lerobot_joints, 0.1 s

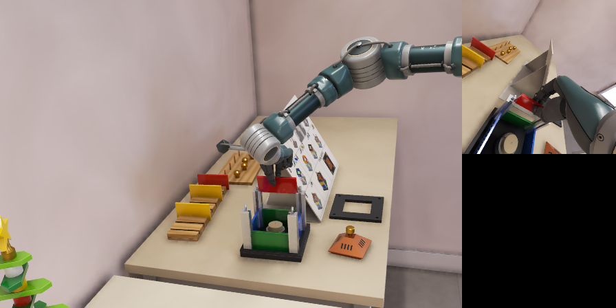R joints 81 70 -108 68 63 -105 140, 374 -629 170, -21 -18 -96, -73 -62 28, 2, tips 16 38 124, 24 54 125, 7 55 126, -10 43 56, -22 41 51. Torso joints 817. Base. Camera 1045 358 714, -45 -82 -36, -85 51 -9
{"j1.pos": 80.6, "j2.pos": 69.9, "j3.pos": -107.9, "j4.pos": 68.1, "j5.pos": 62.7, "j6.pos": -105.0, "j7.pos": 140.4, "grip.pos": 2, "thumb_x.pos": 15.9, "thumb_y.pos": 37.5, "thumb_z.pos": 124.4, "index_x.pos": 24.2, "index_y.pos": 53.9, "index_z.pos": 125.4, "middle_x.pos": 6.8, "middle_y.pos": 54.5, "middle_z.pos": 125.5, "ring_x.pos": -10.1, "ring_y.pos": 43.3, "ring_z.pos": 55.8, "little_x.pos": -22.0, "little_y.pos": 41.5, "little_z.pos": 50.7, "t1.pos": 817.2, "forward.pos": 0.0, "left.pos": 0.0, "turn_left.pos": 0.0}

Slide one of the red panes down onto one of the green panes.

{"j1.pos": 81.4, "j2.pos": 75.6, "j3.pos": -105.6, "j4.pos": 72.6, "j5.pos": 64.4, "j6.pos": -100.1, "j7.pos": 139.0, "grip.pos": 0, "thumb_x.pos": 17.4, "thumb_y.pos": 47.7, "thumb_z.pos": 121.3, "index_x.pos": 22.9, "index_y.pos": 47.6, "index_z.pos": 123.9, "middle_x.pos": 6.3, "middle_y.pos": 49.9, "middle_z.pos": 123.4, "ring_x.pos": -10.2, "ring_y.pos": 43.5, "ring_z.pos": 55.7, "little_x.pos": -21.7, "little_y.pos": 41.5, "little_z.pos": 50.7, "t1.pos": 817.2, "forward.pos": 0.0, "left.pos": -0.3, "turn_left.pos": 0.0}
